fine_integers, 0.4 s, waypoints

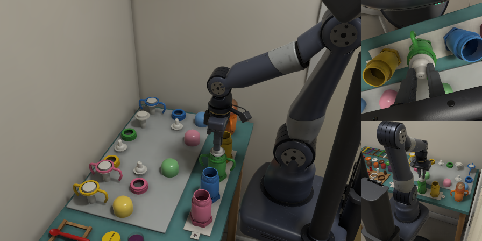R 286 29 141, 0 0 -100, -14 99 0, 19. Base. Camera -20 899 883, 37 -73 -58, -90 -44 -1
28640,2868,14134,-2260,31326,14,1935,0,0,0

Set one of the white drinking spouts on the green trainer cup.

28588,2885,13666,-2260,31325,11,960,1,19,1
